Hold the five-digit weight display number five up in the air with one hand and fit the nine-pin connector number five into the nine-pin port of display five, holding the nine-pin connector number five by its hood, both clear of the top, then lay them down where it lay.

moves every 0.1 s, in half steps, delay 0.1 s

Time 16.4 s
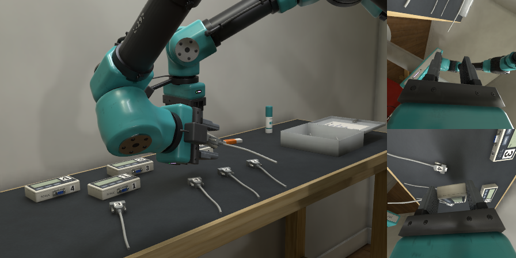C513 R492561518501600509430495571059 L506553450564536568507409541041

R480564538533498460500
R482566537533498463500
R483570529523498474500
R488576521
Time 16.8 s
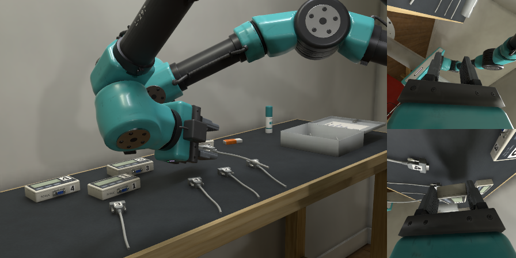C513 R488575527530590532428499569059 L506553449563538568508410542041

R491568516502500496500
R495548506
R497528500
R501510502
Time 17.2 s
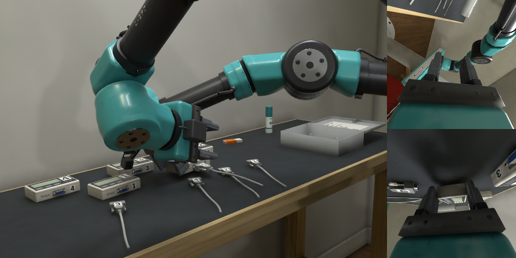C513 R486589530535587536428500569059 L506553449563538568508410542041

hold
hold
R500502500502500499514
hold
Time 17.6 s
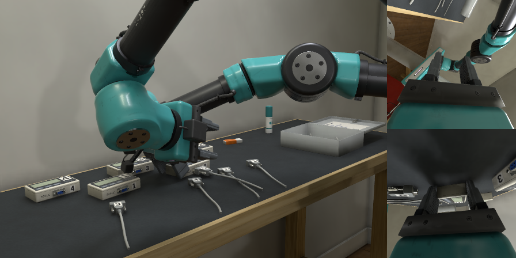C513 R486590530535587536428500569059 L506553449563538568508410542041

hold
hold
hold
R500498500
hold
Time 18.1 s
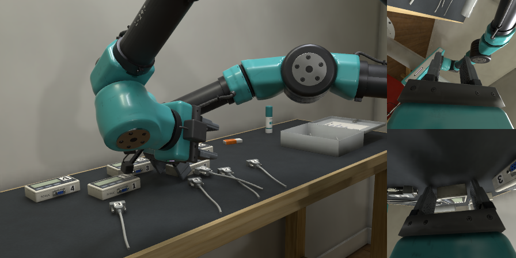C513 R486590530535586537428500569073 L506553449563538568508410542041

R500496500
R499490498
R497466495
R493436493
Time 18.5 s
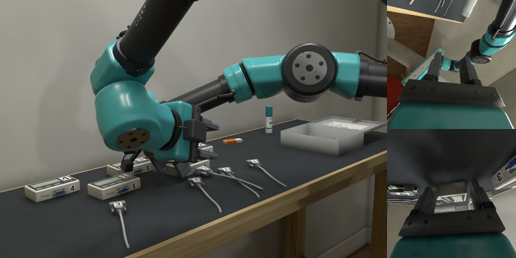C513 R485588530535586537428500569073 L506553449563538568508410542041

R489410491
R488402486
R490418490
R495452493
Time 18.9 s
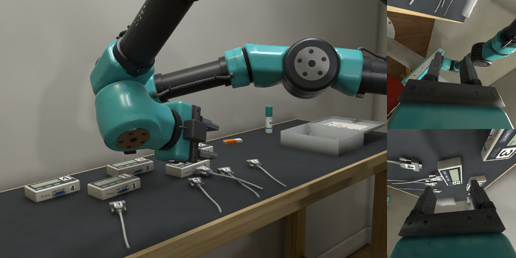C513 R483569528535586537427500569073 L506553449563538568508410542041

R500480497
hold
hold
hold
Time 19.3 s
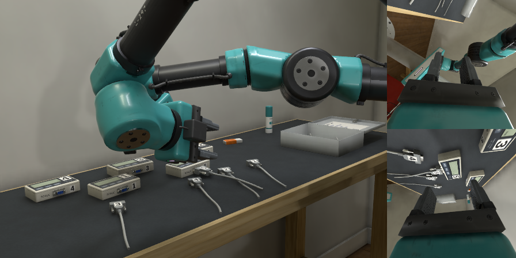C513 R483565527535586537427500569073 L506553449563538568508410542041

hold
hold
hold
hold
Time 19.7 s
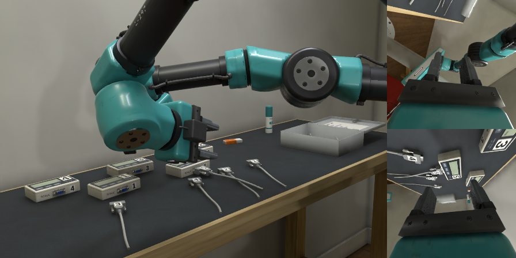C513 R483565527535586537427500569073 L506553449563538568508410542041

hold
hold
